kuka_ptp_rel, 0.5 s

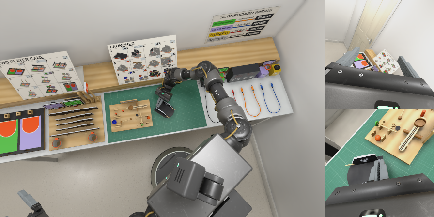R joints 68 32 -120 64 -22 41 -148, 509 -195 45, -17 71 -69, 97 24 0, 4. L joints 71 117 -49 143 -29 -31 -38, 421 527 634, 98 16 -7, 18 -92 35, 110. Torso joints 903. Base. Camera 177 57 1385, 21 -19 -96, -67 -74 0

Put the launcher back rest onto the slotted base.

R: PTP_REL {A1 -0.21, A2 -0.19, A3 -0.05, A4 -0.45, A5 0.14, A6 0.21, A7 -0.08}
R: GRIP(0.0)
L: PTP_REL {A1 0.07, A2 0.04, A3 -0.10, A4 -0.02, A5 0.06, A6 0.04, A7 -0.06}
